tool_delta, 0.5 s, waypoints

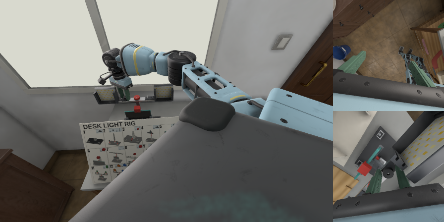R -229 395 538, 0 100 1, -86 0 51, 35. L -560 227 -228, 0 100 0, 66 0 75, 110. Base. Head -49 43. Camera 1441, 0 68 73, 100 0 0

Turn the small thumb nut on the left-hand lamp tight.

R499500500501500448500 L500500500 B500500500 E500500
